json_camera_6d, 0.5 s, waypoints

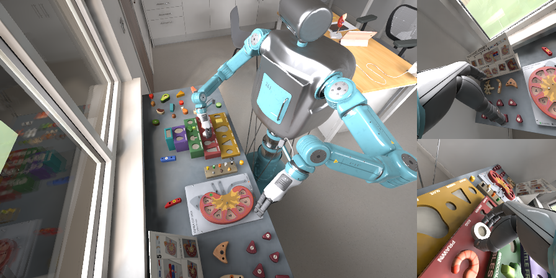R -6 -40 1256, 4 61 79, 23 76 -60, 43, tips 15 17 124, 24 75 126, 6 75 125. L 201 198 670, 3 61 79, 74 -55 39, 96, tips 15 12 123, 21 -106 124, 4 -106 125. Base. Camera 1032, -4 -61 -79
{"right": {"position": [-0.006, -0.040, 1.256], "rotation": [0.972, -0.208, 0.108, 0.230, 0.765, -0.602], "gripper": 0.043, "thumb": [0.015, 0.017, 0.124], "index": [0.024, 0.075, 0.126], "middle": [0.006, 0.075, 0.125]}, "left": {"position": [0.201, 0.198, 0.670], "rotation": [-0.675, -0.570, 0.468, 0.737, -0.552, 0.391], "gripper": 0.096, "thumb": [0.015, 0.012, 0.123], "index": [0.021, -0.106, 0.124], "middle": [0.004, -0.106, 0.125]}, "base": [0.000, 0.000, 0.000]}

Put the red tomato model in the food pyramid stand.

{"right": {"position": [-0.035, -0.100, 1.249], "rotation": [0.998, -0.066, 0.007, 0.056, 0.788, -0.614], "gripper": 0.051, "thumb": [0.015, 0.014, 0.124], "index": [0.024, 0.080, 0.126], "middle": [0.006, 0.080, 0.125]}, "left": {"position": [0.201, 0.198, 0.669], "rotation": [-0.675, -0.570, 0.468, 0.737, -0.551, 0.391], "gripper": 0.096, "thumb": [0.015, 0.012, 0.123], "index": [0.021, -0.106, 0.124], "middle": [0.004, -0.106, 0.125]}, "base": [0.000, 0.000, 0.000]}
